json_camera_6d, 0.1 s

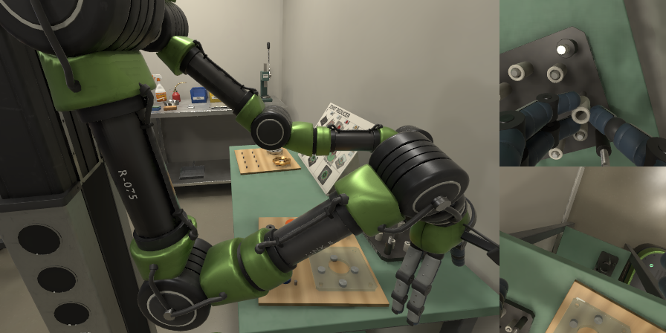R 289 182 416, 20 89 40, -84 37 -40, 126, tips 0 -75 146, 12 74 147, -12 74 147. L 462 151 728, -1 90 44, 93 16 -32, 6, tips 0 13 145, 12 -11 147, -12 -8 146. Base. Camera 515, -3 -91 -41
{"right": {"position": [0.289, 0.182, 0.416], "rotation": [0.504, 0.256, -0.825, -0.840, 0.368, -0.399], "gripper": 0.126, "thumb": [0.000, -0.075, 0.146], "index": [0.012, 0.074, 0.147], "middle": [-0.012, 0.074, 0.147]}, "left": {"position": [0.462, 0.151, 0.728], "rotation": [0.355, -0.411, 0.840, 0.935, 0.162, -0.316], "gripper": 0.006, "thumb": [0.000, 0.013, 0.145], "index": [0.012, -0.011, 0.147], "middle": [-0.012, -0.008, 0.146]}, "base": [0.000, 0.000, 0.000]}

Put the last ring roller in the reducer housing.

{"right": {"position": [0.290, 0.182, 0.416], "rotation": [0.504, 0.254, -0.825, -0.840, 0.368, -0.399], "gripper": 0.126, "thumb": [0.000, -0.075, 0.146], "index": [0.012, 0.074, 0.147], "middle": [-0.012, 0.074, 0.147]}, "left": {"position": [0.461, 0.157, 0.731], "rotation": [0.355, -0.411, 0.840, 0.935, 0.161, -0.317], "gripper": 0.000, "thumb": [0.000, 0.007, 0.143], "index": [0.012, -0.004, 0.144], "middle": [-0.012, -0.005, 0.145]}, "base": [0.000, 0.000, 0.000]}
